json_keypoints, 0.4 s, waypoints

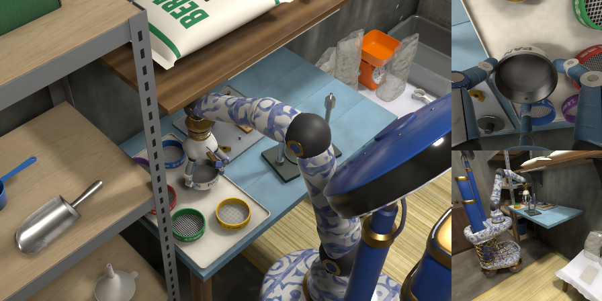R 507 25 821, 1 0 -100, 72 70 1, 85, tips 0 -54 147, 43 25 147, -42 23 147. Base. Camera -276 771 2091, 46 -49 -74, -74 -68 0
{"arm": {"points": [505.9, 24.8, 940.8, 469.4, -11.5, 820.5, 544.5, 61.3, 821.2], "thumb": [0.0, -53.7, 146.8], "index": [43.1, 24.6, 146.6], "middle": [-41.5, 23.2, 146.6]}, "base": [0.0, 0.0, 0.000]}

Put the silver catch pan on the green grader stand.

{"arm": {"points": [505.8, 25.8, 950.8, 474.6, -5.9, 830.7, 538.7, 56.8, 830.9], "thumb": [0.0, -36.1, 145.0], "index": [19.1, 9.6, 140.6], "middle": [-17.4, 9.9, 140.8]}, "base": [0.0, 0.1, 0.000]}
